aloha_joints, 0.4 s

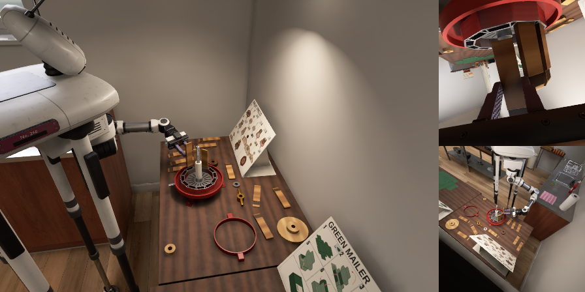R joints -73 72 101 114 36 62 -95, 602 -114 951, -25 -93 -26, 97 -26 0, 32. Torso joints 669. Base. Camera -186 -852 1730, 68 47 -57, 58 -82 2
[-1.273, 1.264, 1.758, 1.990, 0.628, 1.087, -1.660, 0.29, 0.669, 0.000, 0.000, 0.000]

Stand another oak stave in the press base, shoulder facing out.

[-1.274, 1.260, 1.765, 1.987, 0.634, 1.087, -1.653, 0.00, 0.669, 0.000, 0.000, 0.000]
